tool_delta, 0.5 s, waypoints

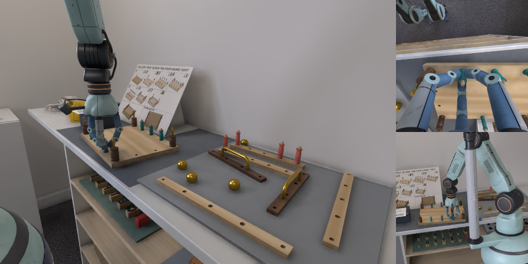R -268 240 628, 0 100 0, -17 0 99, 9, tips 0 -11 146, 11 7 146, -12 7 146. Base. Camera 284, 1 30 96, 100 -3 0

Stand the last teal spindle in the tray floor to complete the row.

R500500500500500500517t500490500i506504500m494504500 B500500500
